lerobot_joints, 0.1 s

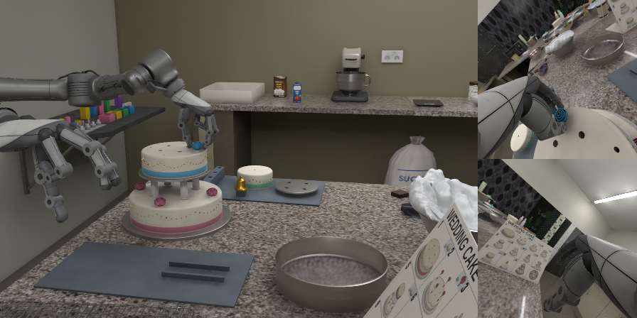R joints 77 97 -69 101 -141 55 -105, 687 -563 322, 49 -29 -82, 71 -41 57, 89, tips 10 -2 134, 26 103 135, 7 104 135, -11 44 71. L joints 76 41 -57 84 55 -76 49, 809 131 226, 0 0 -100, -99 14 0, 23, tips 15 -28 134, 26 -68 136, 7 -66 135, -11 -47 60. Torso joints 730. Base. Camera 874 -1222 547, 3 96 -26, 100 -4 -1
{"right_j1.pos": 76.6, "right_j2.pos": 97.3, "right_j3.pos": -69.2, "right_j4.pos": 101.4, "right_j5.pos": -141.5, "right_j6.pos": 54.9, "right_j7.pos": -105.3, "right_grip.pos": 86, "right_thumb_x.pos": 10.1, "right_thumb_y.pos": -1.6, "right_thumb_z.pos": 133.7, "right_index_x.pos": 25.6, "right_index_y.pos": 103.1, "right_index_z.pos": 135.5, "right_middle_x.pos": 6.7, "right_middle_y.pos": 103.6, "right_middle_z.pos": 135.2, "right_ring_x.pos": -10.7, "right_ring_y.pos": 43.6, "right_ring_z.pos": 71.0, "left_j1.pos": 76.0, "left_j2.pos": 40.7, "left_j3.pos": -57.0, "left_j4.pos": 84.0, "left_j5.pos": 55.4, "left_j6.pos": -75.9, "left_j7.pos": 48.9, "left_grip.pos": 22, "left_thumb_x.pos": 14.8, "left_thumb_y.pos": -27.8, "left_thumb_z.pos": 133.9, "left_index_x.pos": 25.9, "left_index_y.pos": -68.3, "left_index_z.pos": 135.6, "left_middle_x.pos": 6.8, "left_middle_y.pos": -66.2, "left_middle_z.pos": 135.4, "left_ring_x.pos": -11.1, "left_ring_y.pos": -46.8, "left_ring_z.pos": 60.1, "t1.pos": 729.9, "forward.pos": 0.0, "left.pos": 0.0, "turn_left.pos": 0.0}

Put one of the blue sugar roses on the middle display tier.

{"right_j1.pos": 76.6, "right_j2.pos": 97.2, "right_j3.pos": -69.2, "right_j4.pos": 101.4, "right_j5.pos": -141.5, "right_j6.pos": 54.9, "right_j7.pos": -105.3, "right_grip.pos": 86, "right_thumb_x.pos": 10.3, "right_thumb_y.pos": -0.7, "right_thumb_z.pos": 133.5, "right_index_x.pos": 25.6, "right_index_y.pos": 102.6, "right_index_z.pos": 135.4, "right_middle_x.pos": 6.7, "right_middle_y.pos": 103.8, "right_middle_z.pos": 135.2, "right_ring_x.pos": -10.7, "right_ring_y.pos": 43.6, "right_ring_z.pos": 71.1, "left_j1.pos": 75.7, "left_j2.pos": 40.6, "left_j3.pos": -57.1, "left_j4.pos": 84.0, "left_j5.pos": 55.2, "left_j6.pos": -75.7, "left_j7.pos": 49.0, "left_grip.pos": 7, "left_thumb_x.pos": 14.9, "left_thumb_y.pos": -39.3, "left_thumb_z.pos": 131.8, "left_index_x.pos": 24.7, "left_index_y.pos": -61.4, "left_index_z.pos": 133.6, "left_middle_x.pos": 6.6, "left_middle_y.pos": -61.9, "left_middle_z.pos": 133.1, "left_ring_x.pos": -11.0, "left_ring_y.pos": -46.2, "left_ring_z.pos": 60.5, "t1.pos": 729.9, "forward.pos": 0.0, "left.pos": -0.1, "turn_left.pos": 0.0}
